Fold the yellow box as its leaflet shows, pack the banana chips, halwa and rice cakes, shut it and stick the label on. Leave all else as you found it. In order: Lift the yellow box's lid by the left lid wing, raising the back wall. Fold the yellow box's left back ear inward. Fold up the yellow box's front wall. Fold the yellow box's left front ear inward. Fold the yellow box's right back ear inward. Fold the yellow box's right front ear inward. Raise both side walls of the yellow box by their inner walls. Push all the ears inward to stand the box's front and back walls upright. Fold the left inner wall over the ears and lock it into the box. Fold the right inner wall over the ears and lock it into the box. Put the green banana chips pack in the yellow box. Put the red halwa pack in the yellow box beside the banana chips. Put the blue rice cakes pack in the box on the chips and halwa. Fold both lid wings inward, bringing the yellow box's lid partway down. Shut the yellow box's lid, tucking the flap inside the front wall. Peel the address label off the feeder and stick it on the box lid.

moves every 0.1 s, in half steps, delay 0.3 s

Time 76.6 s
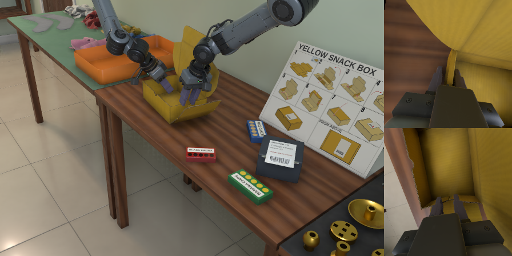C531 R505646544474595519585513550028e565542478 L486658595549582528550500413028e412559625

L478454486483500529494
L484462487480500534500
L486468488479500536500
L488472492480500534494
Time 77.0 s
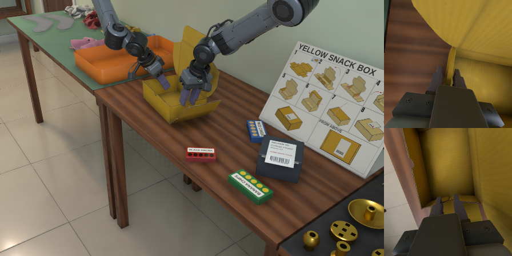C531 R505646544474595519585513551028e565542478 L483652593543587526550501413028e410557629

L493478496482500531500
L497484498483500529500
L496488499484500528494e471524385
L493492503491500518500e487518415
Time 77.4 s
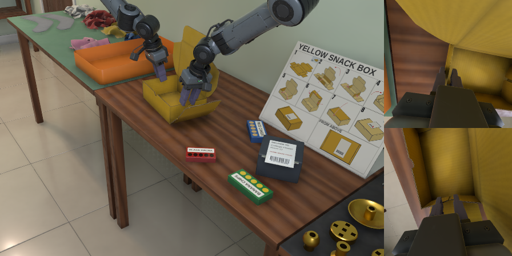C531 R505646544474595519585513551028e565542478 L480645590519598511550500413016e404553632

L497498505497500508497e497508465
hold
L502500501500500500497
hold
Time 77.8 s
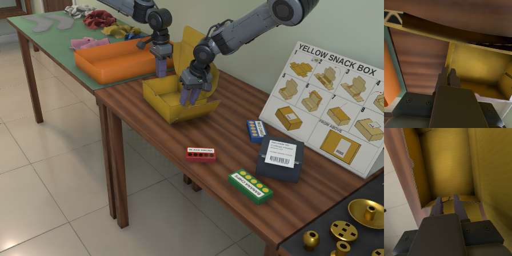C531 R505646544474595519585513551028e565542478 L479642590501600501550500414010e397557613

L500502500
L500506500
L499512502
L499518502
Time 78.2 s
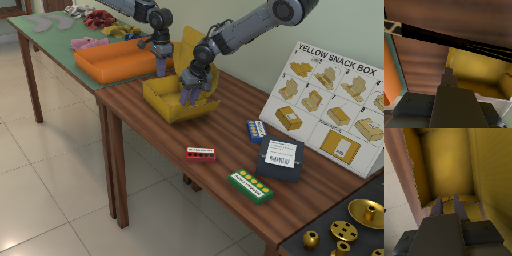C531 R505646544474595519585513551028e565542478 L479642590500600501550501414000e397557611

L500518500
L500524500
L500530500
L500532500
